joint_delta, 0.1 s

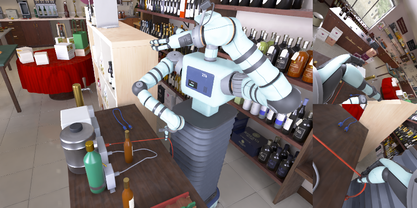R joints 73 14 -97 99 -133 120 5, 257 -45 60, 10 1 -99, -52 -85 -6, 0, tips 17 34 106, 19 42 105, 4 37 105. L joints 89 71 -34 99 138 -66 122, 429 93 697, -17 -99 -4, -90 14 42, 81, tips 13 10 103, 18 -89 104, 3 -89 105. Torso joints 372. Base. Camera 880 604 822, -55 -67 -50, -78 63 2

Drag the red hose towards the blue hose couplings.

R519522513567509510514500t496508498i499494498m500498499 L499504502504502501501500 B500500500
